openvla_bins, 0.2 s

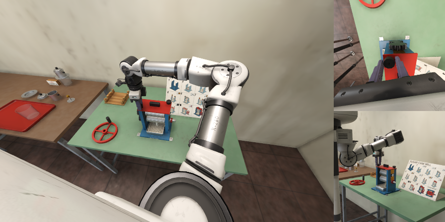R -149 -31 620, 0 68 73, -2 -73 68, 33. Base. Camera 671, 0 -68 -73

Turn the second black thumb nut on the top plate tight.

128 128 128 128 128 128 88 128 128 128
